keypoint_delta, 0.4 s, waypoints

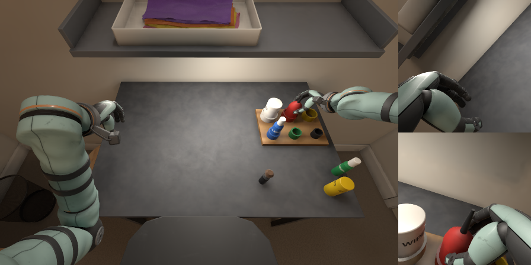R 367 539 448, -44 89 11, 25 0 97, 34, tips 13 14 104, 17 60 105, 4 60 105. L -215 404 270, 0 100 7, -1 7 -100, 29, tips 13 -19 104, 18 -60 105, 3 -60 105. Base. Head 0 52. Camera 624, 0 85 52, 100 0 0

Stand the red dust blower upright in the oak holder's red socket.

R503501506502499506494502477t501517497i500489498m499493498 L500500500500500495500499504t500500500i500500500m500500500 B500500500
